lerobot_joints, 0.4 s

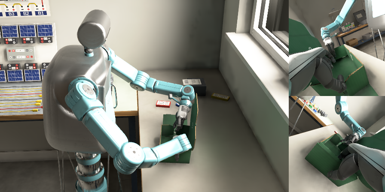R joints 54 40 -72 88 104 -46 -64, 448 -84 846, 2 24 -97, 4 97 24, 24, tips 16 16 125, 16 62 125, 6 49 64. L joints 46 20 -40 64 97 -84 -62, 444 75 867, -37 -32 -87, -8 95 -31, 32, tips 16 -14 107, 16 -79 108, 7 -43 74. Torso joints 337. Base. Camera 349 -1429 1898, -3 88 -48, 100 3 -2
{"right_j1.pos": 54.2, "right_j2.pos": 39.5, "right_j3.pos": -71.6, "right_j4.pos": 87.9, "right_j5.pos": 103.6, "right_j6.pos": -46.1, "right_j7.pos": -64.0, "right_grip.pos": 25, "right_thumb_x.pos": 15.8, "right_thumb_y.pos": 16.4, "right_thumb_z.pos": 125.2, "right_index_x.pos": 15.8, "right_index_y.pos": 61.8, "right_index_z.pos": 124.7, "right_middle_x.pos": 6.4, "right_middle_y.pos": 49.0, "right_middle_z.pos": 64.4, "left_j1.pos": 45.7, "left_j2.pos": 20.1, "left_j3.pos": -39.8, "left_j4.pos": 64.2, "left_j5.pos": 97.0, "left_j6.pos": -83.7, "left_j7.pos": -62.0, "left_grip.pos": 33, "left_thumb_x.pos": 16.1, "left_thumb_y.pos": -14.4, "left_thumb_z.pos": 107.4, "left_index_x.pos": 15.8, "left_index_y.pos": -78.7, "left_index_z.pos": 107.7, "left_middle_x.pos": 6.5, "left_middle_y.pos": -43.3, "left_middle_z.pos": 73.9, "t1.pos": 336.8, "forward.pos": 0.0, "left.pos": 0.0, "turn_left.pos": 0.0}

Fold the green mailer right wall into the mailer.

{"right_j1.pos": 52.1, "right_j2.pos": 39.3, "right_j3.pos": -70.4, "right_j4.pos": 85.7, "right_j5.pos": 106.0, "right_j6.pos": -46.3, "right_j7.pos": -67.9, "right_grip.pos": 10, "right_thumb_x.pos": 15.7, "right_thumb_y.pos": 19.5, "right_thumb_z.pos": 124.2, "right_index_x.pos": 15.9, "right_index_y.pos": 63.5, "right_index_z.pos": 124.7, "right_middle_x.pos": 6.4, "right_middle_y.pos": 46.6, "right_middle_z.pos": 65.5, "left_j1.pos": 45.2, "left_j2.pos": 20.1, "left_j3.pos": -39.6, "left_j4.pos": 64.0, "left_j5.pos": 97.1, "left_j6.pos": -83.5, "left_j7.pos": -62.5, "left_grip.pos": 33, "left_thumb_x.pos": 15.9, "left_thumb_y.pos": -14.9, "left_thumb_z.pos": 107.5, "left_index_x.pos": 15.5, "left_index_y.pos": -78.7, "left_index_z.pos": 107.6, "left_middle_x.pos": 6.6, "left_middle_y.pos": -43.7, "left_middle_z.pos": 73.4, "t1.pos": 336.8, "forward.pos": -0.1, "left.pos": -0.1, "turn_left.pos": 0.0}
